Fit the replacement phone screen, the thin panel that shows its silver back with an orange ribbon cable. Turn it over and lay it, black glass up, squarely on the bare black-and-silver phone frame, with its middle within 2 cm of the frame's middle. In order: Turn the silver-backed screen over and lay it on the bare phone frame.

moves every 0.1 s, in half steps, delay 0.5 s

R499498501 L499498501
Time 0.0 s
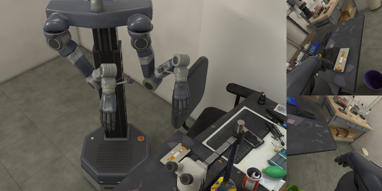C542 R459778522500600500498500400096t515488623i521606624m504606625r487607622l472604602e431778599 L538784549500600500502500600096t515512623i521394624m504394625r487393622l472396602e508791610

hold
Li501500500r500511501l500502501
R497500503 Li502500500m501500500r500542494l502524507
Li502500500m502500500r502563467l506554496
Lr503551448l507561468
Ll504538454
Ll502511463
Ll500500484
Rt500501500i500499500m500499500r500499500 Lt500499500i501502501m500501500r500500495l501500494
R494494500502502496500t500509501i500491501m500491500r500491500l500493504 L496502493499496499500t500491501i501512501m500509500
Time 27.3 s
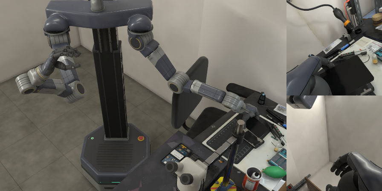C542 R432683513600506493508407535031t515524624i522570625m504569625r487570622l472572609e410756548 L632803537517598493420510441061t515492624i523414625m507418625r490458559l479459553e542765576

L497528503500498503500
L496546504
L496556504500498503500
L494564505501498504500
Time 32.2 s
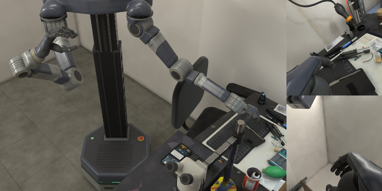C542 R432661513600506493508407535031t515524624i522570625m504569625r487570622l472572609e410736548 L632804538513599495421508439087t515504625i524402625m506402625r490460566l479461560e543744574

hold
hold
hold
hold
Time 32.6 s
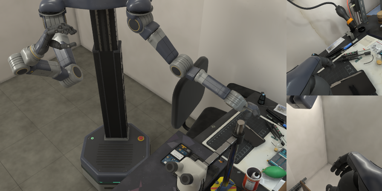C542 R432659513600506493508407535031t515524624i522570625m504569625r487570622l472572609e410731549 L632801538513599495421508439087t515504625i524402625m506402625r490460566l479461560e543738574

hold
hold
hold
hold
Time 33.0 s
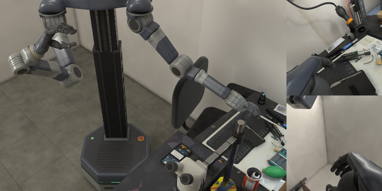C542 R432658513600506493508407535031t515524624i522570625m504569625r487570622l472572609e411731548 L632801538513599495421508439087t515504625i524402625m506402625r490460566l479461560e543738574

hold
hold
hold
hold
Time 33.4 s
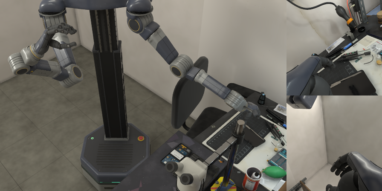C542 R432658513600506493508407535031t515524624i522570625m504569625r487570622l472572609e411731548 L632801538513599495421508439087t515504625i524402625m506402625r490460566l479461560e543738574

done
